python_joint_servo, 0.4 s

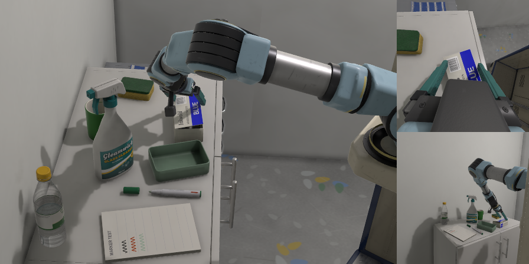R joints 51 70 -50 94 15 28 73, 77 -730 66, -61 -15 -78, -32 94 7, 74. Torso joints 735. Camera 1284 134 1109, -65 -45 -61, -58 81 3
arm.servo_j([0.891, 1.222, -0.868, 1.641, 0.258, 0.491, 1.271])
arm.gripper.move(0.074)
torso.move(0.735)

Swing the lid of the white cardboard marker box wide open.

arm.servo_j([0.888, 1.275, -0.890, 1.553, 0.211, 0.644, 1.262])
arm.gripper.move(0.070)
